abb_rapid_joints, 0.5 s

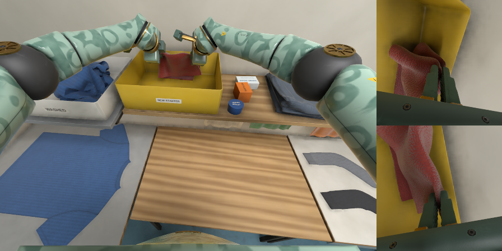R joints 95 5 -98 48 -130 49 -47, 734 -20 559, 78 21 -59, 61 -5 79, 7. L joints 96 13 -99 50 -129 53 122, 750 123 556, 78 -7 -62, 62 -6 79, 7. Torso joints 538. Base. Head 0 48. Camera 98 0 825, 67 0 -74, 0 -100 0
T_ROB_R: MoveAbsJ [95.4,4.7,-97.6,48.1,-129.6,49.2,-46.6], vmax, fine, tool0;
T_ROB_R: g_MoveTo 7.2;
T_ROB_L: MoveAbsJ [96.4,13.2,-99.2,49.9,-129.3,52.7,122.2], vmax, fine, tool0;
T_ROB_L: g_MoveTo 6.5;
Set_torso [538.4];
Set_base [0.0,0.0,0.0];
Set_head [0.0,48.0];

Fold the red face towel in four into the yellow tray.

T_ROB_R: MoveAbsJ [94.2,6.6,-95.5,52.2,-128.1,55.4,-49.3], vmax, fine, tool0;
T_ROB_R: g_MoveTo 5.8;
T_ROB_L: MoveAbsJ [96.5,14.7,-100.1,53.7,-126.6,57.9,120.2], vmax, fine, tool0;
T_ROB_L: g_MoveTo 4.4;
Set_torso [537.3];
